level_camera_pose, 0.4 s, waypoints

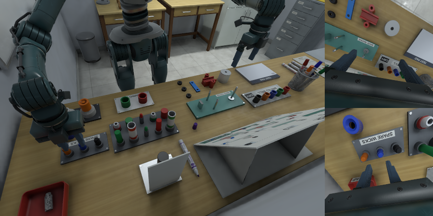R -257 444 225, 1 100 -5, 94 1 34, 37. L 375 353 601, 0 100 0, 84 0 54, 110. Base. Camera 531, 3 75 66, 100 -4 0
R436611306501600495594501534037 L594588400500600500584500554110 B500500500

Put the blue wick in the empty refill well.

R437613312500600501593500537037
